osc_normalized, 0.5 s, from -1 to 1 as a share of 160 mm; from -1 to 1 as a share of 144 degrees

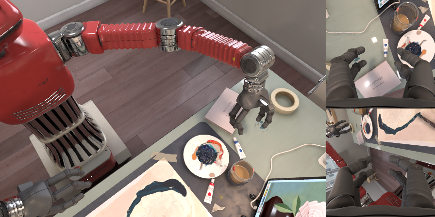R 580 -7 955, 0 76 -65, 0 -65 -76, 36, tips 18 -26 146, 18 26 146, -18 26 146, -18 -26 146. L 726 535 875, 38 -15 -91, -36 -93 0, 72, tips 18 44 147, 18 -44 147, -18 -44 147, -18 44 147. Camera 834 84 1603, -40 31 -86, 62 79 -1

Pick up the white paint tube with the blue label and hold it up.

[0.002, 0.002, 0.005, 0.000, 0.000, 0.000, 0.44, 0.000, 0.000, 0.000, 0.000, 0.000, 0.000, 0.000, 0.000, 0.000, 0.000, 0.000, 0.000, 0.158, -0.066, -0.261, 0.003, 0.011, 0.004, -0.15, 0.000, 0.000, 0.000, 0.000, 0.000, 0.000, 0.000, 0.000, 0.000, 0.000, 0.000, 0.000]
